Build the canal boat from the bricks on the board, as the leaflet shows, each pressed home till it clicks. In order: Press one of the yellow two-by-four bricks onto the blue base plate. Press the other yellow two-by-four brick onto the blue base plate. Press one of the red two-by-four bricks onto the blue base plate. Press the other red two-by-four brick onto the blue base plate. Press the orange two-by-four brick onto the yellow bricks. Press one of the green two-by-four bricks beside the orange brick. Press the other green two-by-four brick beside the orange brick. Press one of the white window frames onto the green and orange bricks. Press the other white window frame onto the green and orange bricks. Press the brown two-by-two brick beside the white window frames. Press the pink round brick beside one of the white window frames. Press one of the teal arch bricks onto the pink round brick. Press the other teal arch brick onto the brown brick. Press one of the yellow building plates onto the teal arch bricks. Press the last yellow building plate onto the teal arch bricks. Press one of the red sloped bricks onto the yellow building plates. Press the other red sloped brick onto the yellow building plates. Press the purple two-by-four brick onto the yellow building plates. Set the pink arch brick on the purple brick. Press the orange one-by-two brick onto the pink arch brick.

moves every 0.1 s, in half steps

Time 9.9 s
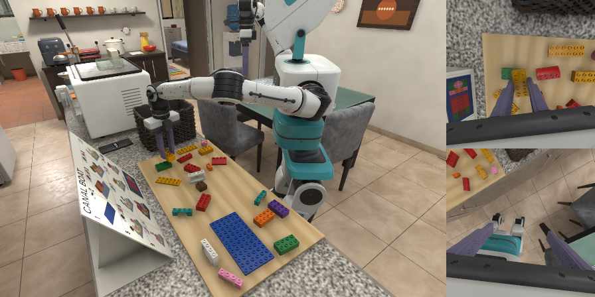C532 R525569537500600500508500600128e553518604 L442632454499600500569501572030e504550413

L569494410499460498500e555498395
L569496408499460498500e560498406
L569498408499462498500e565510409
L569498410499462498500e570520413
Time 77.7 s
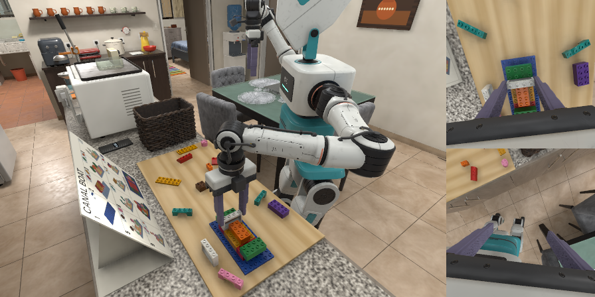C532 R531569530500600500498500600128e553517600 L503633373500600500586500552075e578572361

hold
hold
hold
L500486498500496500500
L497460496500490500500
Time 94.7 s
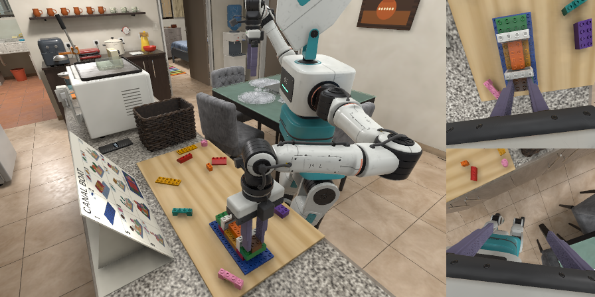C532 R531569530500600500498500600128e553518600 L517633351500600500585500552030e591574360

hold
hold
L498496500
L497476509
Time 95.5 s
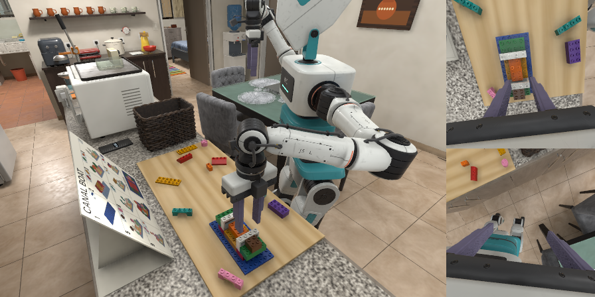C532 R531569530500600500498500600128e553518600 L513626363499600500584501554045e587573360

L465500617502494498500
L465504617502494500500
L465504617502494502500
L465504617502494500500e429494515
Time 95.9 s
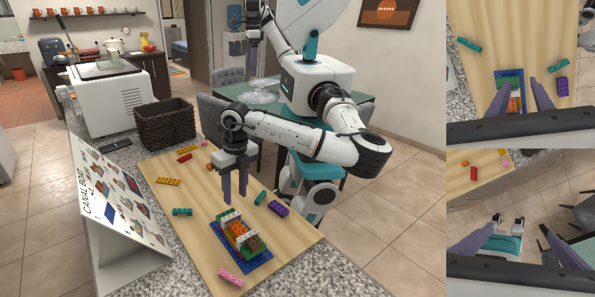C532 R531569529500600500498500600128e553518600 L506627386500600499582500557045e574573361

L465506617502494500500e420492522
L465506617500494500500e417492527
L465506617500494500500
L465506617502494500500
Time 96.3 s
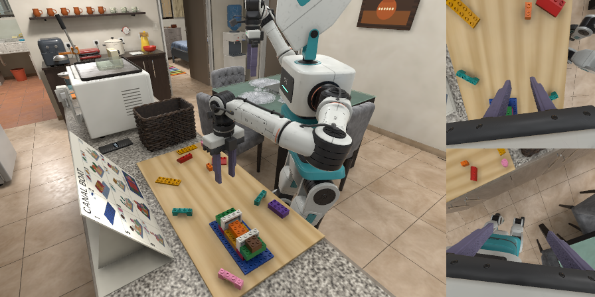C532 R531569530500600500498500600128e553518600 L498628415500600499579500561045e555571368

L465508617502494500500
L465508617502494502500
L465508617502494502500e416494570
L465508617502494502500
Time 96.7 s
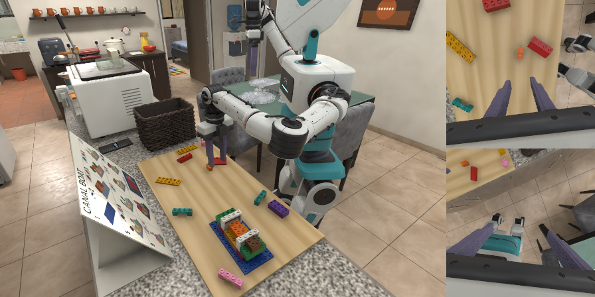C532 R531569529500600500498500600128e553518600 L491630440500600500576500565045e536571381

L465508617500494502500
L465510617500494500500
L465512615
L465512615502496502500e449496599
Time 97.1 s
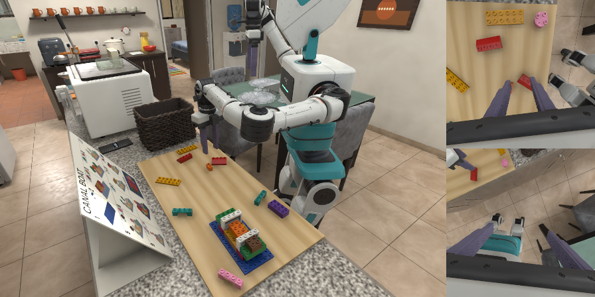C532 R531569530500600500498500600128e553518600 L483632466501600499574500568045e520571402

L465514617502494502500
L465514615502494502500
L466516610500494502500
L472518591
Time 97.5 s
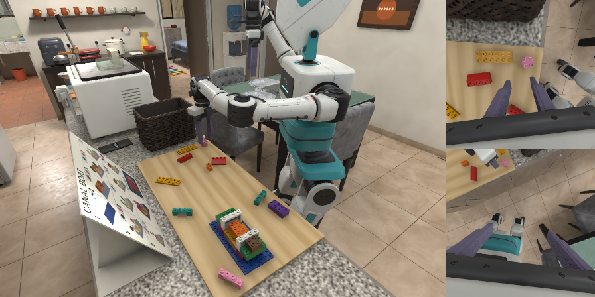C532 R531569530500600500498500600128e553518599 L476635491501600499570500571045e512572426

L480520566502498502500
L489512532502498502500
L495504509
hold
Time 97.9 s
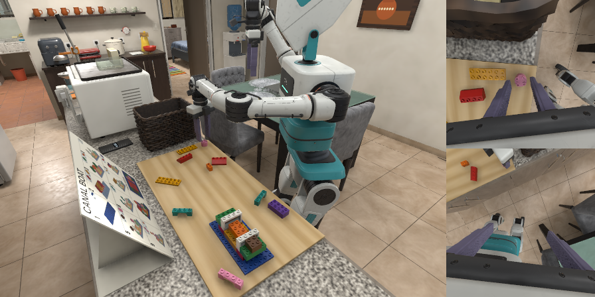C532 R531569530500600500498500600128e553518599 L474638500500600500569500572045e512573436

hold
L500520500
L502536500
L502534500
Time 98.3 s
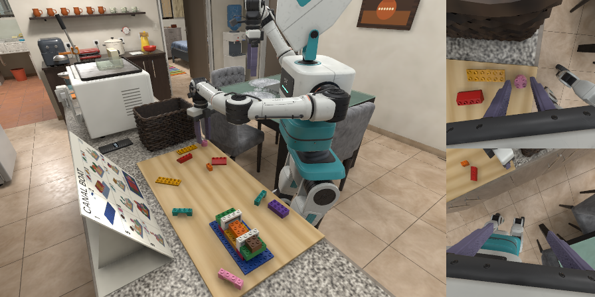C532 R531569530500600500498500600128e553518600 L474642500500600500569500572045e512576435

L500520498e500500498
Le501496496
hold
L500502500
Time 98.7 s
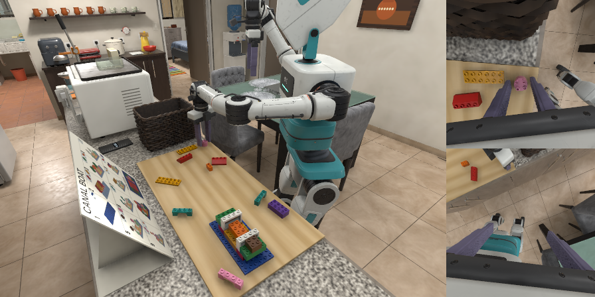C532 R531569529500600500498500600128e553517600 L474644500500600500569500572045e512576435

hold
L500500500500500500460
L500498500500500500460
L500498500500500500460
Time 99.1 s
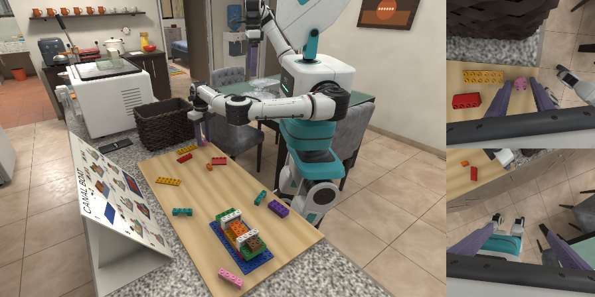C532 R531569530500600500498500600128e553517600 L474644500500600500569500572036e512576435

L500500500500500500464
L500496498
L502476490
L506456473500502500500
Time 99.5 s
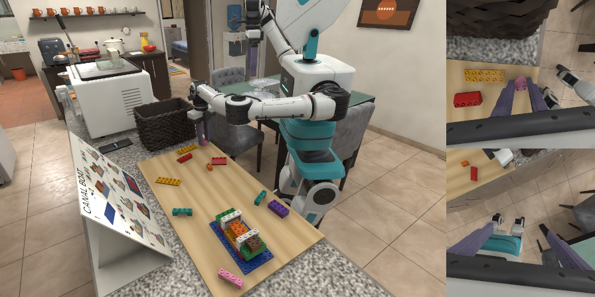C532 R531569530500600500498500600128e553517600 L474642499500600500569500572030e512575434

L513454437500504500500
L522462404500506500500
L525470389500506500500e524486395
L525478387500506498500e533488398
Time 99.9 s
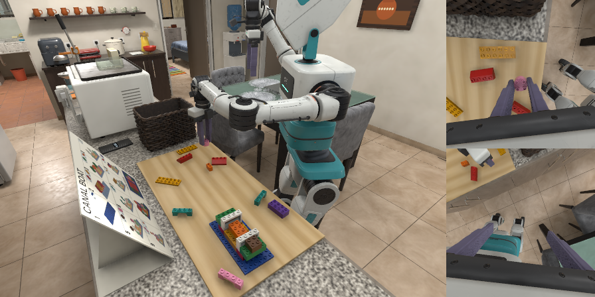C532 R531569529500600500498500600128e553518600 L478634481499600501572500569030e515571415

L525482387500508498500e540492403
L527484387500508498500e546494408
L527486385498506498500e553494413
L525486385498506498500
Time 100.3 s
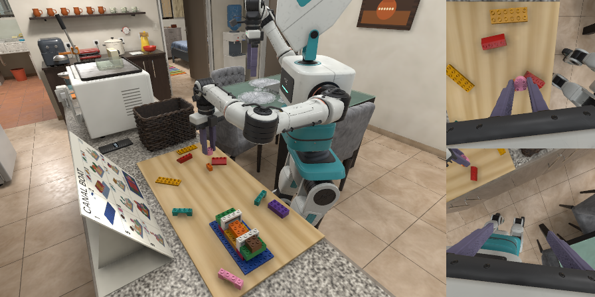C532 R531569530500600500498500600128e553519600 L483630456499600501576500565030e525570394

L525486387500508498500
L525488387500508498500
L525490385498506498500
L525492385498506500500e574498442
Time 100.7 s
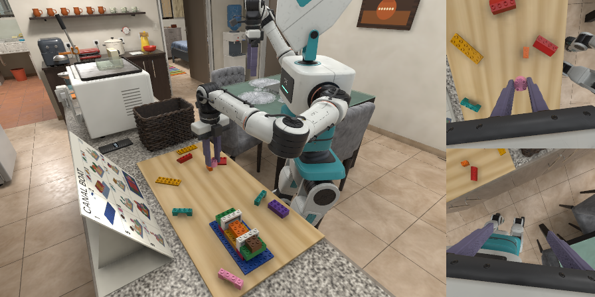C532 R531569529500600500498500600128e553518599 L489627431500600501579500561030e540571377

L525492385498506500500e577496448
L525492385498506500500
L525494387500508498500
L525494387500508498500
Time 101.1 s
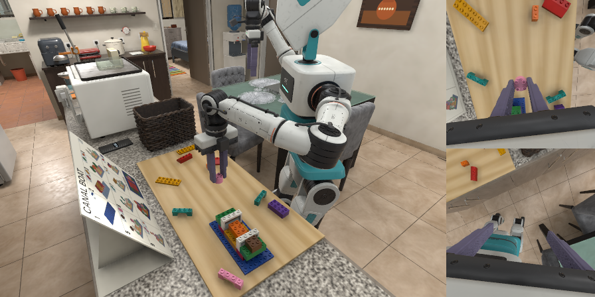C532 R531569530500600500498500600128e553518600 L494625406500600501582500557030e557571367

L525494387498506500500
L525496389498506500500
L520502410498506500500
L514506435498504500500
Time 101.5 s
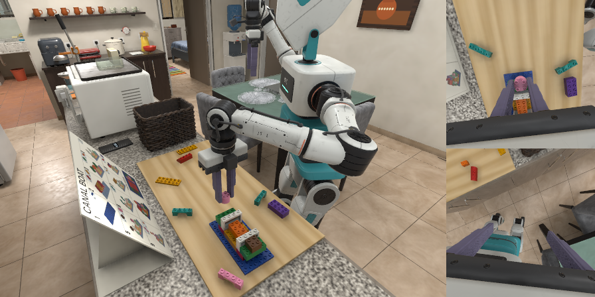C532 R531569529500600500498500600128e553518600 L499625383500600501585500553030e570572362

L505504467
L500502490
hold
hold
